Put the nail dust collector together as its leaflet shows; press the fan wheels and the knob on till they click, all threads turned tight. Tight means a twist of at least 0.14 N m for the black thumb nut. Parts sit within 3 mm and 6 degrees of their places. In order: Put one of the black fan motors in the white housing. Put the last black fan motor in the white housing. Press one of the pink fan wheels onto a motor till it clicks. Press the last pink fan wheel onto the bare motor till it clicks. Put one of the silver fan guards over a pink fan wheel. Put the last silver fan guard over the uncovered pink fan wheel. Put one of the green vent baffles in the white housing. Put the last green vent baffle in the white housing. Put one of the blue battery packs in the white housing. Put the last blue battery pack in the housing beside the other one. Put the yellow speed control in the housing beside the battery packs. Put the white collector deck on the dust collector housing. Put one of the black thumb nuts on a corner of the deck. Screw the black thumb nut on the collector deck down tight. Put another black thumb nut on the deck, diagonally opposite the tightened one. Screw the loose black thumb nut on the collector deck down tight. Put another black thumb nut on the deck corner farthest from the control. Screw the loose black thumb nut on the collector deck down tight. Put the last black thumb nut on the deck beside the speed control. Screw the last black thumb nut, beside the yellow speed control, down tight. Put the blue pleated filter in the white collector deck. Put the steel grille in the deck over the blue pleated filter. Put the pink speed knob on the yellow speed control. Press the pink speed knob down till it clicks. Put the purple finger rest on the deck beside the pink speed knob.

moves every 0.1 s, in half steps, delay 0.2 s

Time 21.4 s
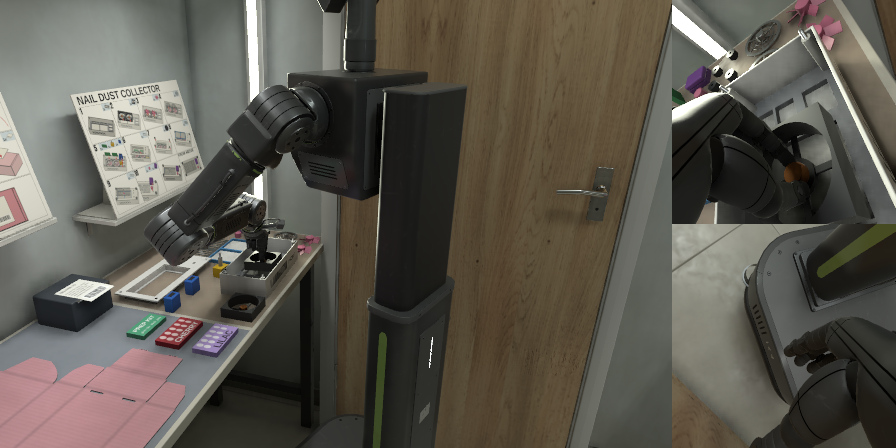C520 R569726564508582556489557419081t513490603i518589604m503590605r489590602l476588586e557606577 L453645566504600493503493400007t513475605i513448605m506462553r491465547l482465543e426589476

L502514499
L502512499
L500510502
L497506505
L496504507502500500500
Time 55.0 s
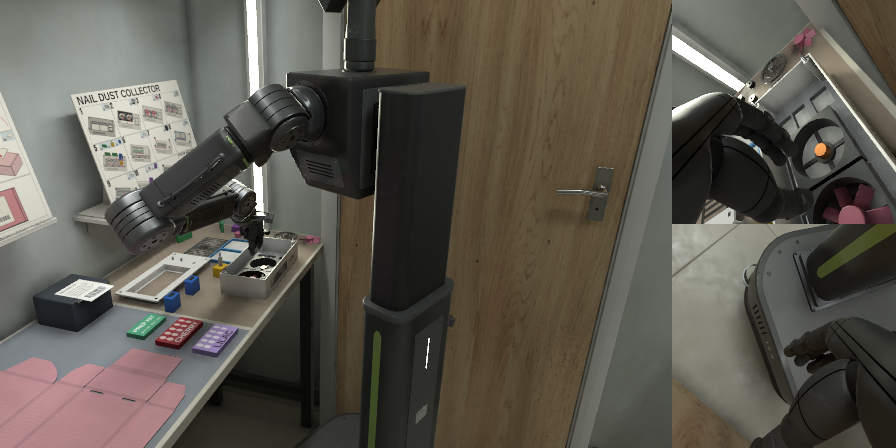C520 R574726561513582555480557420081t513490603i518589604m503590605r489590602l476588586e564606575 L452629556496600504482504402028t513481605i519441605m506441606r491466556l482467550e414577467

B508493431
B507493435
B507494443
B506495455
B504496470
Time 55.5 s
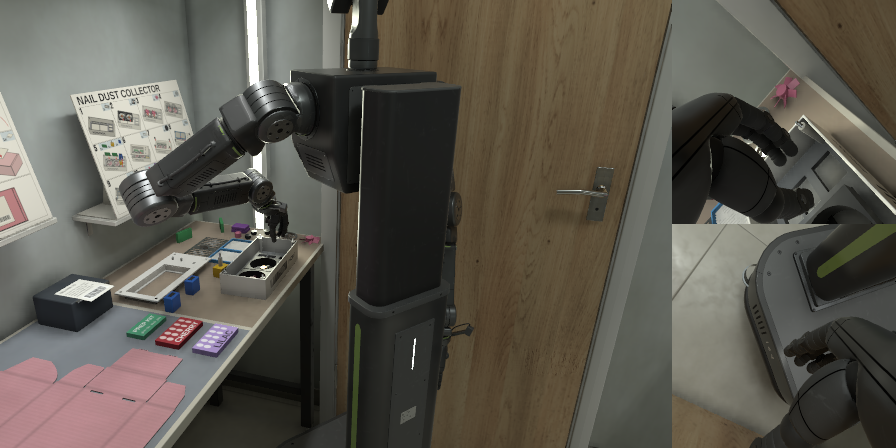C520 R585726553526582550462557427081t513490603i518589604m503590605r489590602l476588586e578606569 L466629578497600505459503409028t513481605i519441605m506441606r491466556l482467550e407577500

B501498486
hold
hold
hold
hold
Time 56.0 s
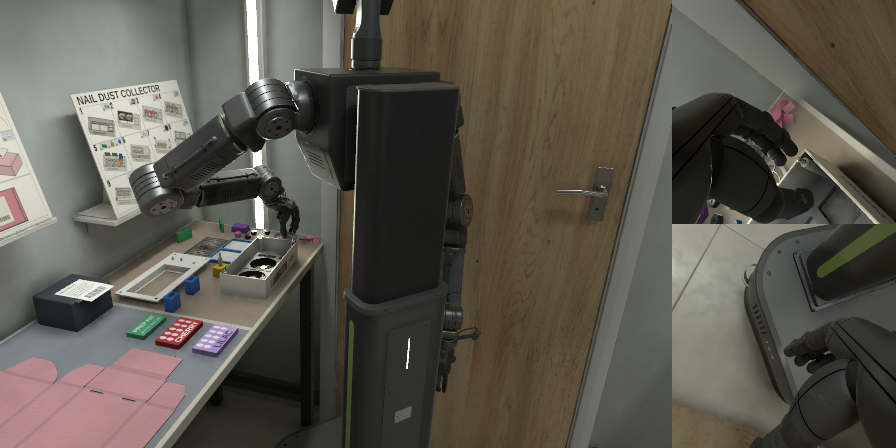C520 R588726551529582549458557429081t513490603i518589604m503590605r489590602l476588586e582606568 L470629582497600505454503411028t513481605i519441605m506441606r491466556l482467550e407577507

hold
hold
hold
L506502516500496500500
L512506536498490500500
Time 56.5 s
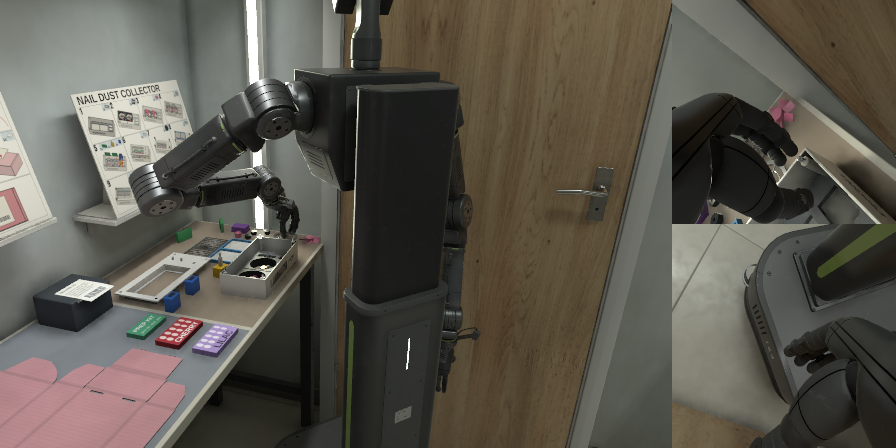C520 R588726551529582549458557429081t513490603i518589604m503590605r489590602l476588586e582606568 L470629582497600505454503411028t513481605i519441605m506441606r491466556l482467550e407577507

L521510563499484498500
L527512583499478498500
L531514599499474498500
L535516608499472498500
L536518612499472498500
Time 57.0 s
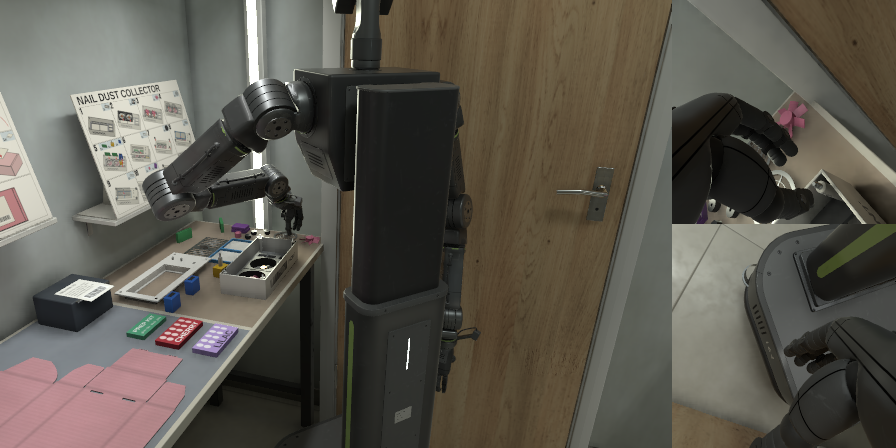C520 R588726551529582549458557429081t513490603i518589604m503590605r489590602l476588586e582606568 L473632595498600503465502406028t513481605i519441605m506441606r491466556l482467550e413583518

L535522614499472498500
L535528608497472497500
L531532599499472498500
L525540574498478500500e564512557
L516542549500484500500
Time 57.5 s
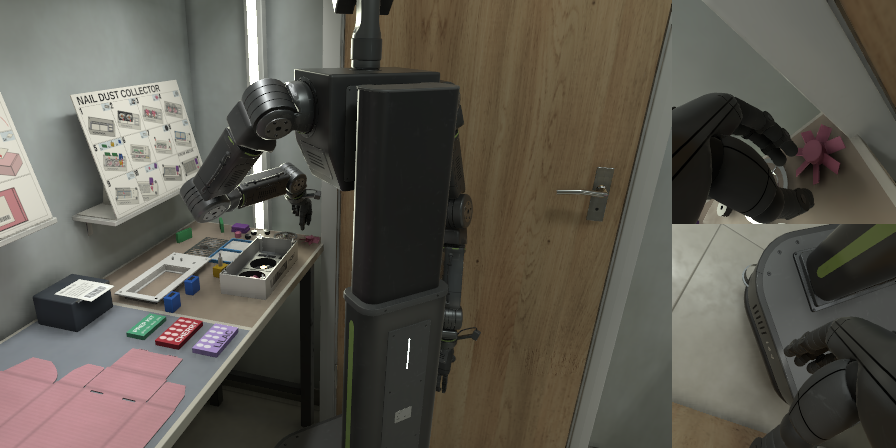C520 R588726551529582549458557429081t513490603i518589604m503590605r489590602l476588586e582606568 L480637618500600500484500401028t513481605i519441605m506441606r491466556l482467550e429590536

L508530525
L504516509
L502506500502498500500
hold
hold
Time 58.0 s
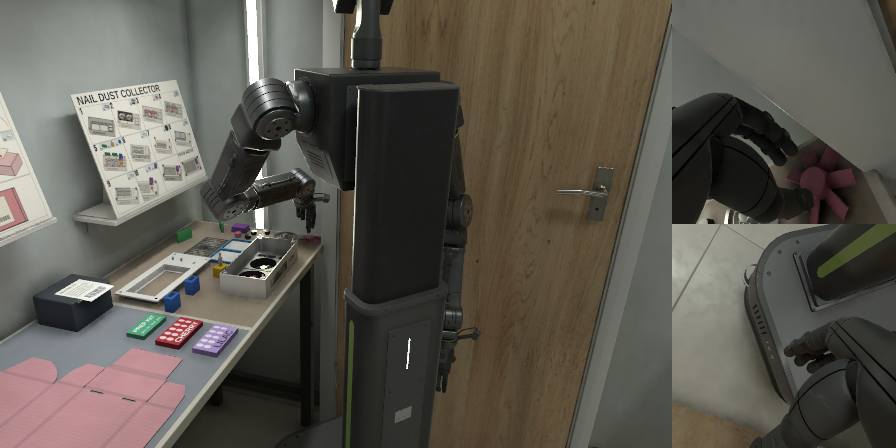C520 R588726551529582549458557429081t513490603i518589604m503590605r489590602l476588586e582606567 L483643624500600500491500400028t513481605i519441605m506441606r491466556l482467550e435591541

hold
L498510500
L498522500
L498532500
L499534498502502499500
L499530498
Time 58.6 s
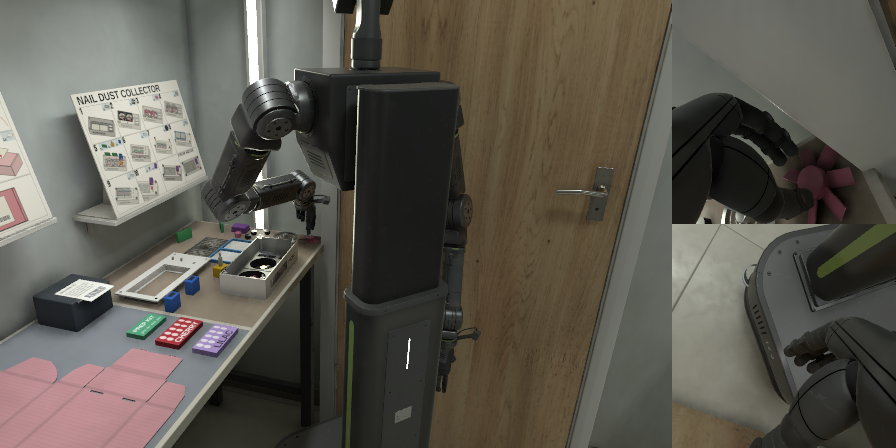C520 R588726551529582549458557429081t513490603i518589604m503590605r489590602l476588586e582606567 L482645625500600500491500400028t513481605i519441605m506441606r491466556l482467550e437592541

L499524498
L500514498
hold
hold
Li501500500m499500499
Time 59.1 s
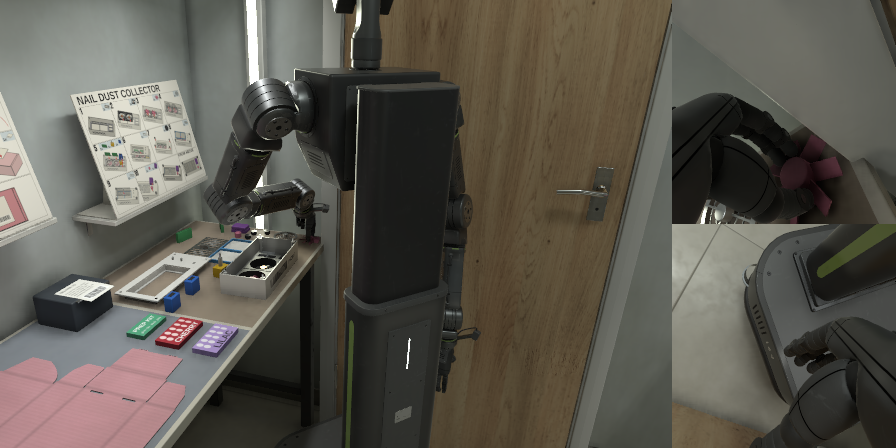C520 R588726551529582549458557429081t513490603i518589604m503590605r489590602l476588586e582606567 L482650625501600501491501400027t513481605i519441605m506441606r491466556l482467550e438593540

hold
hold
Lt500493499i500505500m500504500
L499500498
Lt500498500i499505500
Li499502500m500505500
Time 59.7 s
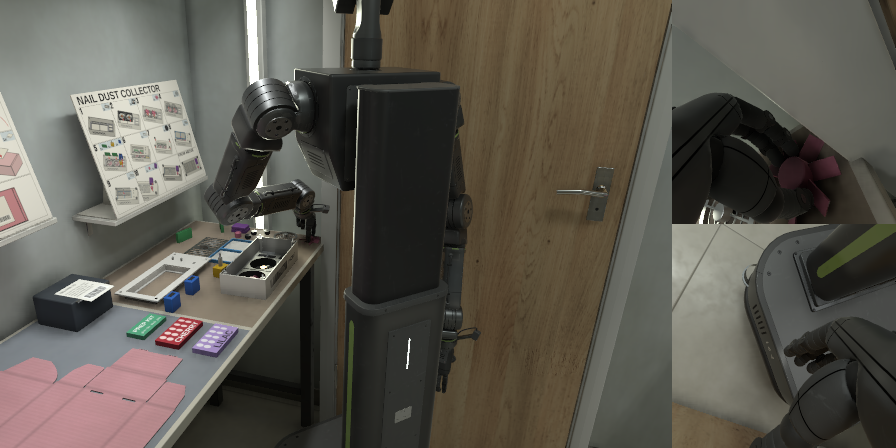C520 R588726551529582549458557429081t513490603i518589604m503590605r489590602l476588586e582606567 L482651625501600501491501400024t513479605i521443605m505442605r491466556l482467550e438593540

Li499501500
Lm501505500
Lm501506500
hold
Lm500507499
Lt500494499i500502500m500503499
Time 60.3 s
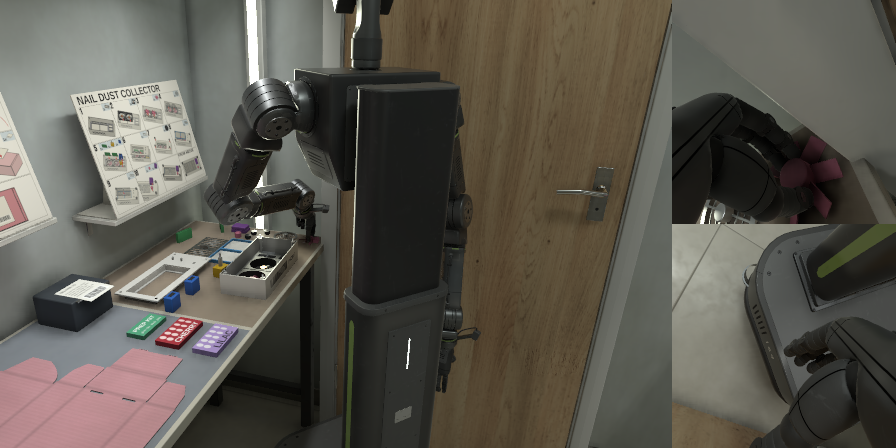C520 R588726551529582549458557429081t513490603i518589604m503590605r489590602l476588586e582606567 L482650625501600501491501400022t513480605i520445606m505446606r491466556l482467550e438593540

Lt500489498i500504499m500505498r500500499l500500499
Lt500484496i499506498m499506497r500500497l500500498
Lt500485496
Lm499508497l501500498
Lr500500498l501500498
Lr500500498
hold
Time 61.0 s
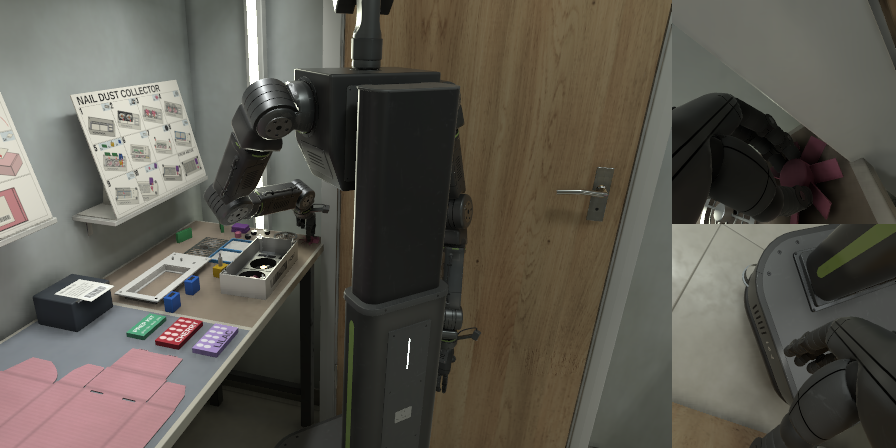C520 R588726551529582549458557429081t513490603i518589604m503590605r489590602l476588586e582606567 L482651625500600501490501400020t513479605i520447605m505446606r492466552l483467547e438593540

Lr500500498l500500498
L499498498
L499480498
L497454495r500499498l500499498
L492422483t500488498m500506498
L484404465t500490498i500504499e450478485
L470408437t500489498i500505499r500499499l500499499e433478463
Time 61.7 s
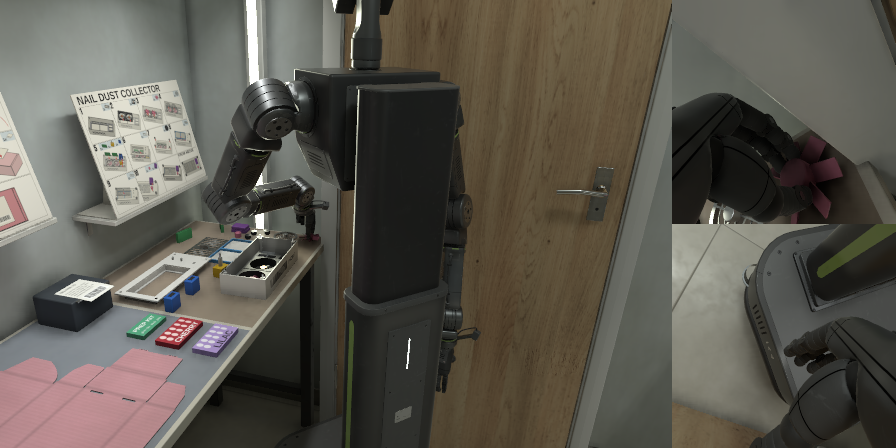C520 R588726551529582549458557429081t513490603i518589604m503590605r489590602l476588586e582606567 L482645624500600501491501400019t513479605i520446605m505447606r492466549l482466544e435592539

L456426411499500498500t500488497m500507497e425480438
L445452391t500486496e423482411
L439474380499498498500i499506498r500499499e426480393
L437488373e429474381
L438494371500500498500t501487497e432464376
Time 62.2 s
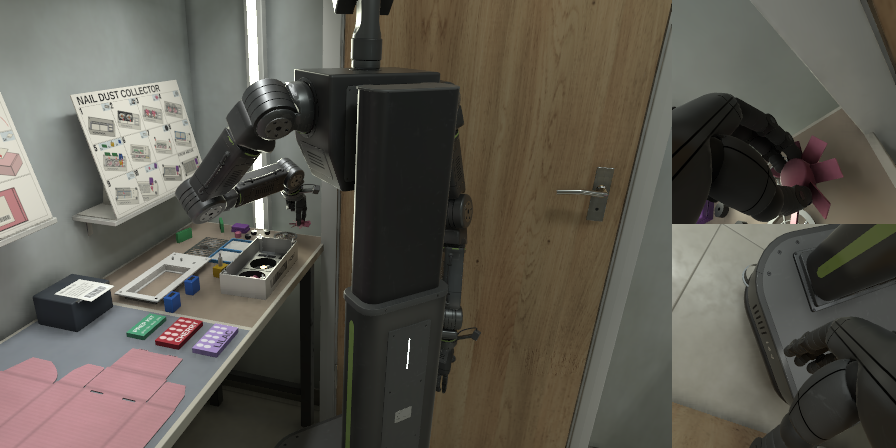C520 R588726551529582549458557429081t513490603i518589604m503590605r489590602l476588586e582606568 L473631607501600501491501400019t513478605i520446605m505447606r492465548l482465543e421588526

L438498371499500498500e437452373
L437500373499500498500e443440372
L440508376499500498500e453432377
L445520383499500498500
L454538404499500498500
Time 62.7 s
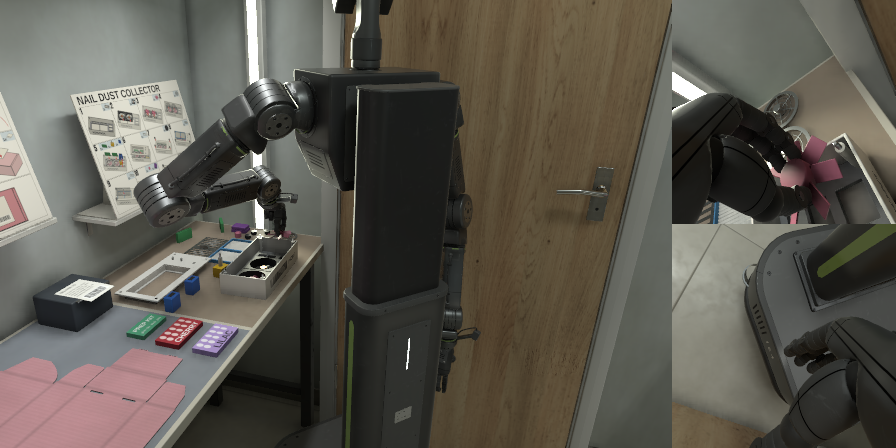C520 R588726551529582549458557429081t513490603i518589604m503590605r489590602l476588586e582606567 L460630581503600502492502400019t513479605i520447605m505447606r492464547l482465543e408578500

L467554428
L480558456t501488497i499505499
L489552477t501490498i499504499m500506498
L496534491
Lr500500501l500500501
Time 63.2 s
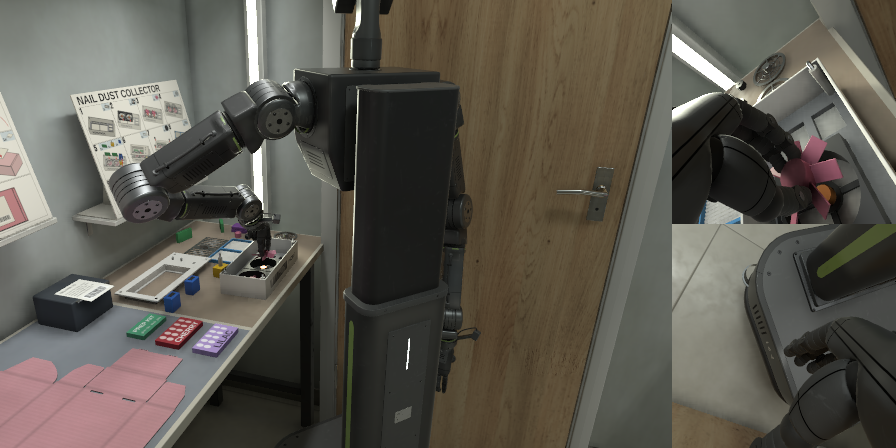C520 R588726551529582549458557429081t513490603i518589604m503590605r489590602l476588586e582606567 L453640567504600501492502400019t513479605i520446605m505447606r492464547l482465543e407572486

hold
hold
hold
L502500499501498502500
L502504500504494509500
L504510501503492513500
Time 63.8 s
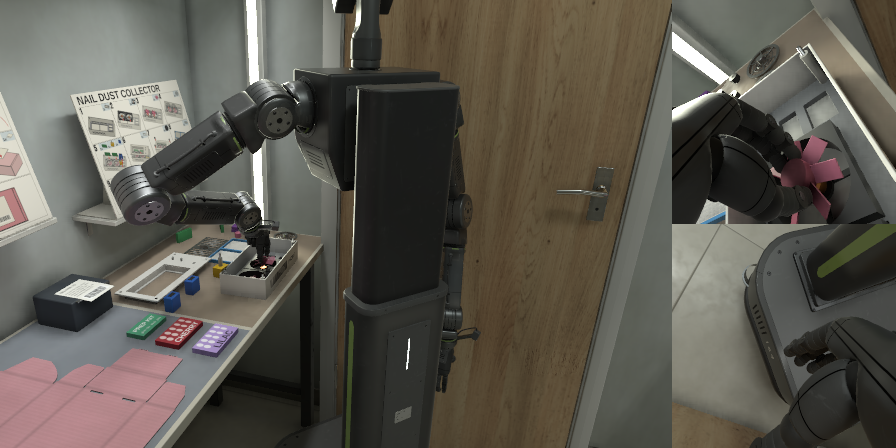C520 R588726551529582549458557429081t513490603i518589604m503590605r489590602l476588586e582606567 L453642566504600501492502400020t513479605i520446605m505447606r492464548l482465544e407573486

L502512500
L502514499
L500514500
L500514498
L500512498
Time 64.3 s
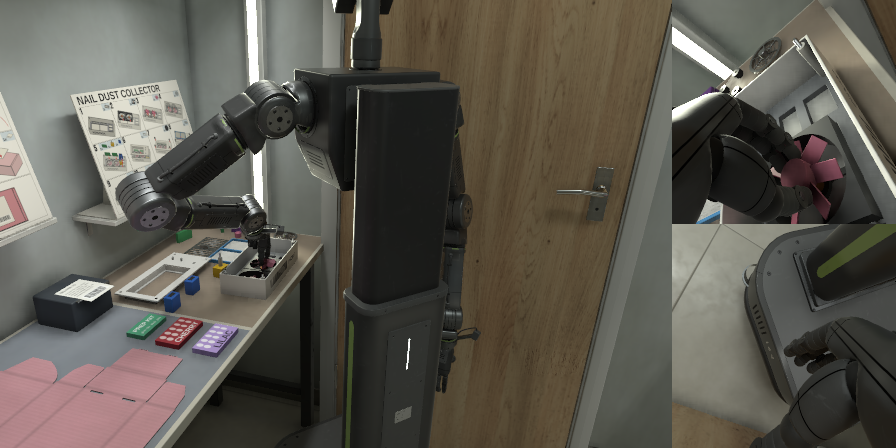C520 R588726551529582549458557429081t513490603i518589604m503590605r489590602l476588586e582606567 L453645567498600502495502400020t513479605i520446605m505447606r492464548l482465544e409576486

L500512498
L502514500
L502512500
hold
hold
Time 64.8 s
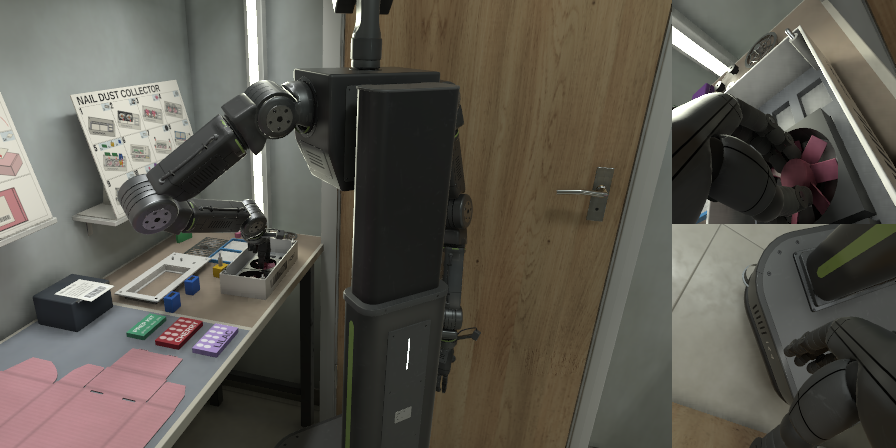C520 R588726551529582549458557429081t513490603i518589604m503590605r489590602l476588586e582606567 L453648567498600502495502400020t513479605i520446605m505447606r492464548l482465544e410577486

Lt502489497
Lt502487497i499505499
Lr499500499l500500499
Lt501486497i499506499m500506498
L500504498i499506498
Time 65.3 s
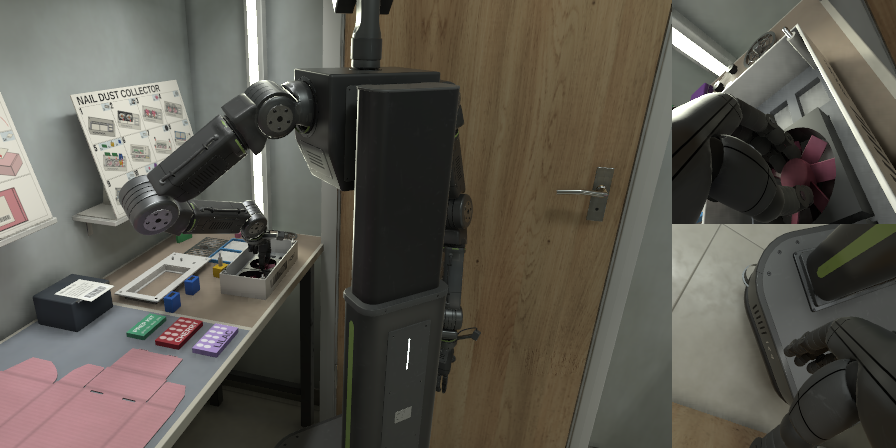C520 R588726551529582549458557429081t513490603i518589604m503590605r489590602l476588586e582606567 L453648567498600503495502400019t514479605i520446605m505447606r492464548l482465544e411578486

L500508500
L500510500
L500514498
L500516498
L499520498
L498522500
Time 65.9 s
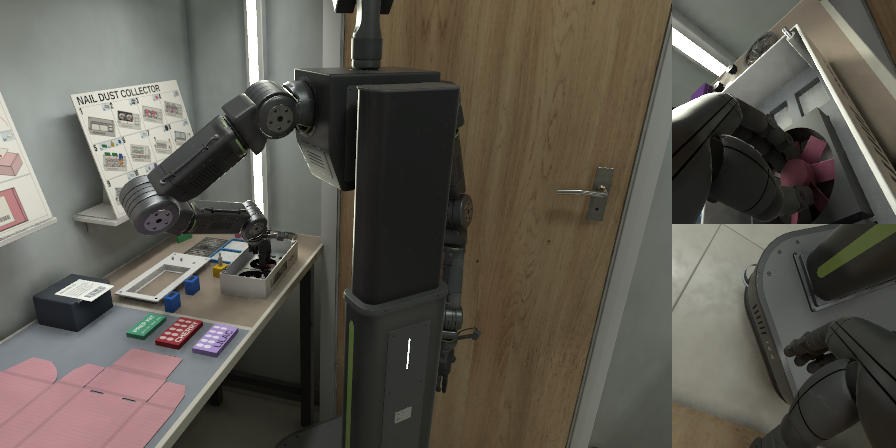C520 R588726551529582549458557429081t513490603i518589604m503590605r489590602l476588586e581606567 L454648567498600503495503400019t513479605i520447605m505447605r491464547l481465543e411578486

L498524500
hold
L498500500
hold
hold
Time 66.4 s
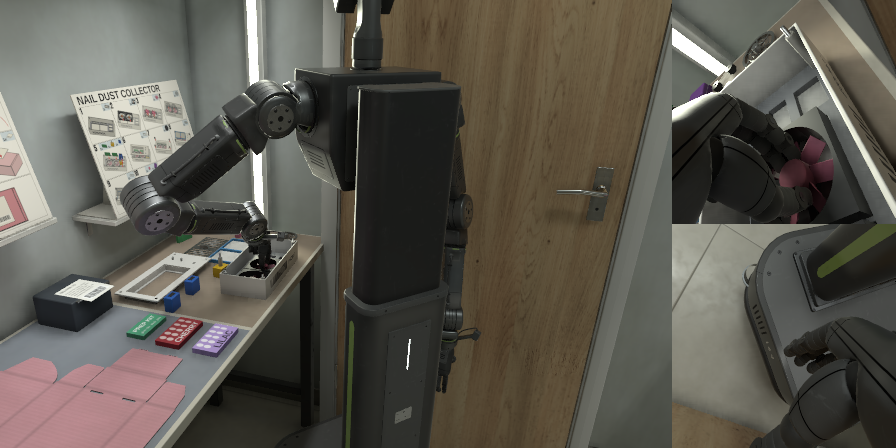C520 R588726551529582549458557429081t513490603i518589604m503590605r489590602l476588586e581606567 L454648567498600503495502400019t512479605i520447605m505447605r491464547l481465543e411578486

hold
L500502500t500486497m500507498
hold
L500502500t500491498i499504499m500505498
L500502498t500498500i500501500m500501500
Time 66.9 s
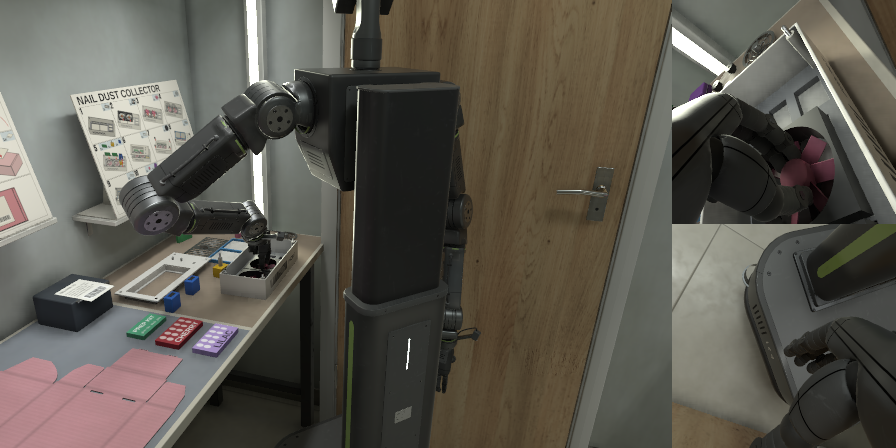C520 R588726551529582549458557429081t513490603i518589604m503590605r489590602l476588586e582606567 L453648567498600502495502400019t513479605i520447605m506447606r491464547l481465543e411578486

Lt500501500i500499500m500499500
Lt500501500i500498500m500498500
Lt500502500i500498500m500498500
Lt500503500i500497500m500497500
Lt500504500i500496500m500496500
Lt500505500i500495500m500496500
Lt500503500m500496500
Lt500500499i500496500
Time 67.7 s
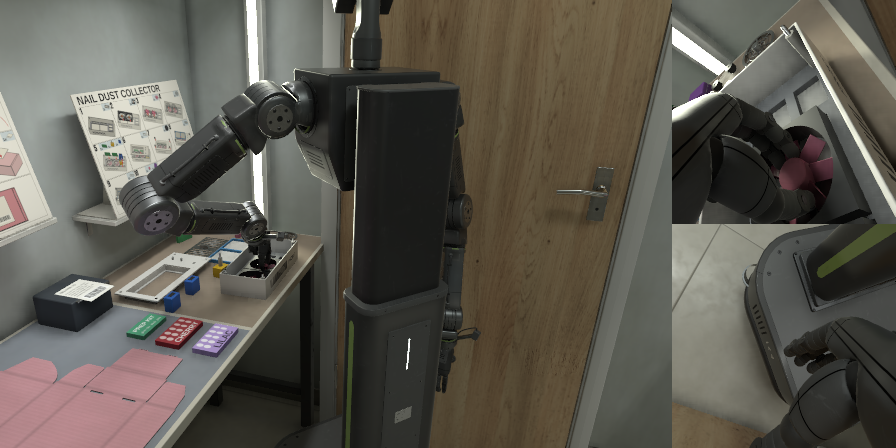C520 R588726551529582549458557429081t513490603i518589604m503590605r489590602l476588586e582606567 L453648566498600502495502400028t513484605i520443605m505443605r491464547l481465543e411578486

L500494502i500496500
L500476502t500499500i500497501
L500454500i500499500
L500428500t500499500i500502500m500498500r500500501l500500501
L502414499t500498500m500499500r500501504
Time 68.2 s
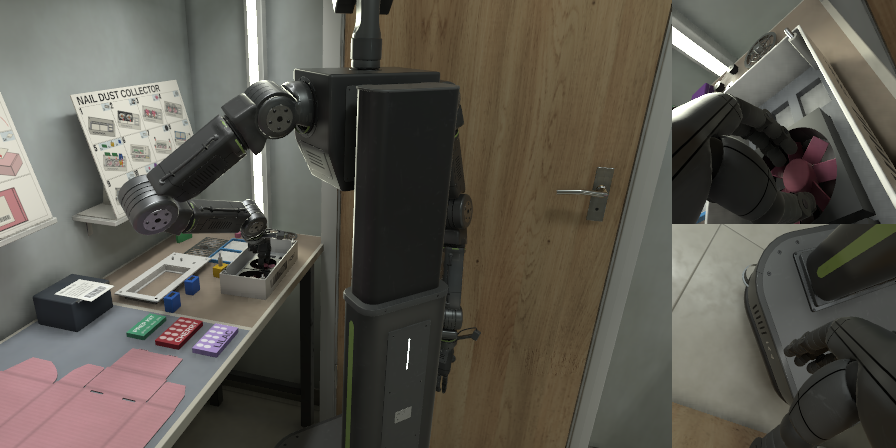C520 R588726551529582549458557429081t513490603i518589604m503590605r489590602l476588586e582606567 L453645567498600502495502400032t513484605i520439605m505440605r491464547l481465543e410576486

L502416499t500497500m500501500r500501503l501502504
L502430499m500501500r500501505l501503504
L502456499t499498500r500501504l501501504
Lr500501504l500500503
Lr500500502
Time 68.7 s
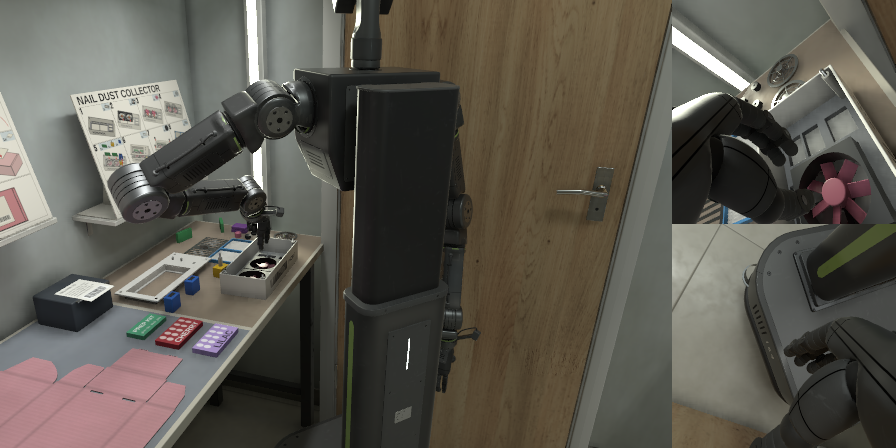C520 R588726551529582549458557429081t513490603i518589604m503590605r489590602l476588586e582606567 L453630567498600503495502400028t513481605i520441605m505440605r491466553l482468547e406570485

L500498500
Lr500500501l501500501
hold
Lt500501500i500497501m500502499
Lt500509501i498489502m499511492
Lt500520501i496479501m499521478
Lt500526499i496475499m500519466
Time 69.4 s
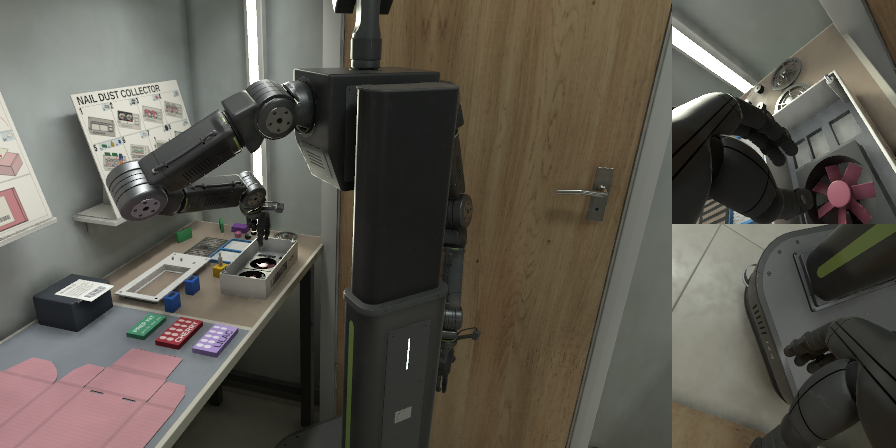C520 R588726551529582549458557429081t513490603i518589604m503590605r489590602l476588586e582606567 L453629567498600502495502400028t512481605i520439606m505442605r491466556l482467550e406570485

Lt501522497i495481497m501511471
Lt500512497i496490497m501504482
hold
Lm500501495
Lt500501500m500499496
